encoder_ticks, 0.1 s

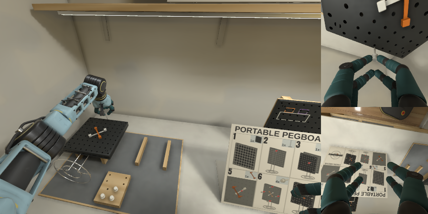R joints 137 74 -114 138 -80 81 134, 382 -213 1155, 32 11 -94, -32 95 0, 55, tips 19 -36 131, 19 35 131, -19 36 131, -19 -36 131. L joints 67 45 -46 44 47 -73 -62, 647 542 1011, 35 26 -90, -59 81 0, 8, tips 19 12 131, 19 -12 131, -19 -6 129, -19 7 129. Torso joints 768. Base. Head 21 34. Camera 136 33 1486, 77 30 -57, 36 -93 0
3607,2892,755,3620,1143,2973,3575,55,19,-36,131,19,35,131,-19,36,131,-19,-36,131,2812,2557,1521,2548,2585,1219,1348,8,19,12,131,19,-12,131,-19,-6,129,-19,7,129,768,0,0,2048,2289,2439

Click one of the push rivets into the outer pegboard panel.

3607,2892,755,3620,1143,2974,3575,56,19,-36,131,19,36,131,-19,35,131,-19,-35,131,2807,2562,1522,2560,2585,1215,1354,0,19,6,130,19,-1,127,-19,-3,128,-19,4,128,768,0,0,2048,2288,2439
